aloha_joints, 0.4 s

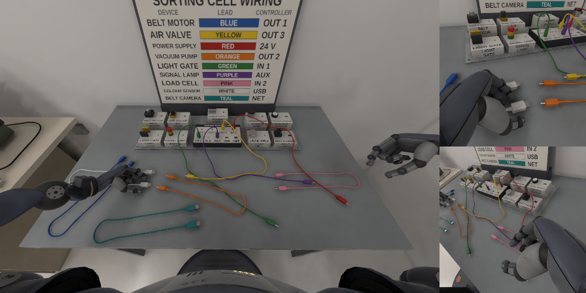R joints 37 108 -51 101 154 -70 -20, 340 -411 996, -41 64 -65, 91 35 -22, 16, tips 15 25 124, 15 68 125, 6 44 74, -10 40 66, -21 39 60. L joints 20 95 -61 124 116 -4 3, 383 284 814, -2 -62 -78, -100 3 0, 18, tips 16 -23 124, 15 -70 125, 6 -43 75, -10 -40 66, -22 -39 60. Torso joints 631. Base. Head 0 50. Camera 126 0 1337, 64 0 -77, 0 -100 0
[0.356, 1.655, -1.068, 2.160, 2.027, -0.077, 0.050, 0.19, 0.016, -0.023, 0.124, 0.015, -0.070, 0.125, 0.006, -0.043, 0.075, -0.010, -0.040, 0.066, -0.022, -0.039, 0.060, 0.640, 1.892, -0.887, 1.757, 2.687, -1.228, -0.343, 0.17, 0.015, 0.025, 0.124, 0.015, 0.068, 0.125, 0.006, 0.044, 0.074, -0.010, 0.040, 0.066, -0.021, 0.039, 0.060, 0.631, 0.000, 0.000, 0.000, 0.000, 0.881]

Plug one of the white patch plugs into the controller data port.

[0.352, 1.654, -1.067, 2.159, 2.020, -0.076, 0.053, 0.10, 0.015, -0.029, 0.124, 0.015, -0.065, 0.125, 0.006, -0.043, 0.075, -0.010, -0.040, 0.066, -0.021, -0.039, 0.060, 0.639, 1.890, -0.885, 1.756, 2.685, -1.229, -0.341, 0.16, 0.015, 0.025, 0.125, 0.015, 0.068, 0.125, 0.006, 0.044, 0.074, -0.010, 0.040, 0.066, -0.021, 0.039, 0.060, 0.631, 0.000, 0.000, 0.000, 0.000, 0.881]
